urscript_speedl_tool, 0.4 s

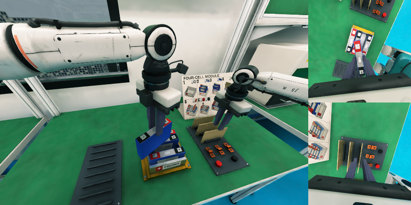R 322 390 352, 0 100 0, 24 0 -97, 22. L 5 281 239, -1 100 0, 65 0 -76, 27. Base. Camera 521, 0 58 82, 100 0 0

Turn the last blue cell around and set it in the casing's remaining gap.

speedl(in_tool([0.000, 0.000, 0.000, 0.00, 0.00, 0.00]), a=5) # right
rq_move(211) # right
speedl(in_tool([0.083, 0.034, 0.001, 0.00, 0.01, 0.97]), a=5) # left
rq_move(255) # left
set_base([0.000, 0.000, 0.000])
